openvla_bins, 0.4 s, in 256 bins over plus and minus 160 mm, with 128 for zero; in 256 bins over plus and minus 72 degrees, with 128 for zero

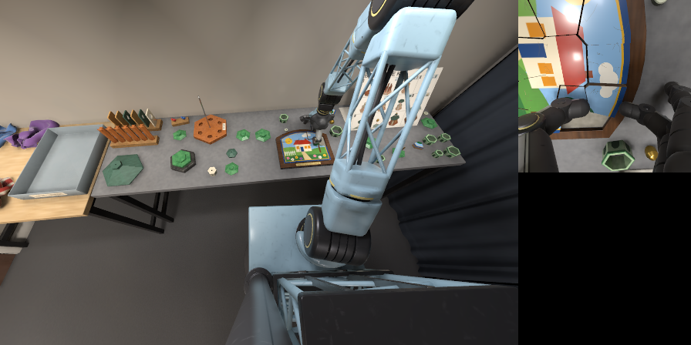R 305 -212 976, 2 43 90, -2 -90 43, 41, tips 0 -33 158, 30 98 174, 0 31 161, -30 98 174. Base. Head -2 63. Camera 804, 0 -45 -89

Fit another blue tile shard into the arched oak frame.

128 129 128 128 128 128 71 128 124 129 128 128 128 128 134 130 128 128 128 128 128 128 128 128
